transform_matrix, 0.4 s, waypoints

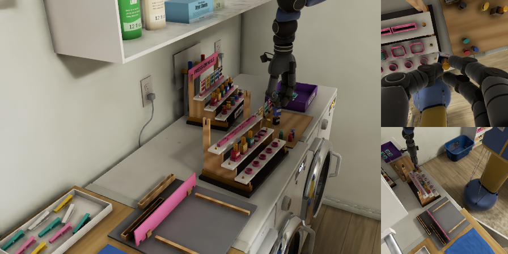R 804 -346 202, 1 -5 -100, -31 -95 4, 1, tips 0 -13 176, 15 14 178, -15 7 177. Camera 431 815 720, 48 -75 -46, -85 -53 -4
matrix: 0.952 -0.307 0.006 0.804 -0.306 -0.951 -0.049 -0.346 0.021 0.045 -0.999 0.202; gripper: 0.001; thumb: 0.000 -0.013 0.176; index: 0.015 0.014 0.178; middle: -0.015 0.007 0.177

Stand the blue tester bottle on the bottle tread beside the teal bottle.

matrix: 0.999 0.024 0.024 0.826 0.025 -0.998 -0.056 -0.253 0.023 0.057 -0.998 0.173; gripper: 0.000; thumb: 0.000 -0.010 0.175; index: 0.015 0.007 0.176; middle: -0.015 0.008 0.176
